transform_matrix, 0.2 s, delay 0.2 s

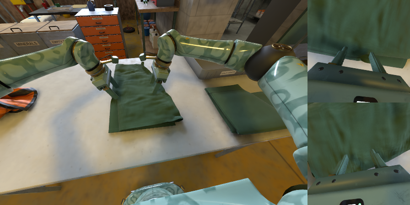R 597 -79 47, 0 29 -96, 100 1 1, 66. L 598 110 44, -1 -30 -95, -100 -1 1, 66. Base. Head -10 52. Camera 211 -13 412, 61 -11 -79, -17 -98 0
right matrix: -0.012 1.000 0.005 0.597 0.956 0.010 0.293 -0.079 0.293 0.008 -0.956 0.047; gripper: 0.066
left matrix: 0.009 -1.000 -0.008 0.598 -0.953 -0.006 -0.302 0.110 0.302 0.011 -0.953 0.044; gripper: 0.066
base: 0.000 0.000 0.000
head: -0.174 0.906

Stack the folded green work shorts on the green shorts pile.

right matrix: -0.009 1.000 0.005 0.597 0.954 0.007 0.300 -0.078 0.300 0.008 -0.954 0.027
left matrix: 0.007 -1.000 -0.001 0.599 -0.953 -0.006 -0.303 0.111 0.303 0.003 -0.953 0.028; gripper: 0.063
